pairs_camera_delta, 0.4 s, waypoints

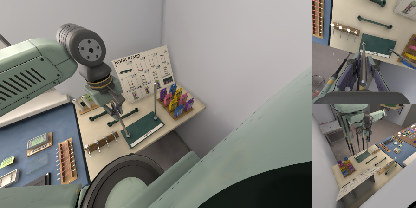R -154 34 408, 0 64 77, 64 -59 49, 18. Base. Camera 590, 0 -63 -77

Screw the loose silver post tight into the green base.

position x=+0 y=+0 z=+0 rotation rx=+0.5 ry=-33.4 rz=-40.6 | base forward=+0 left=+0 turn_left=+0.0
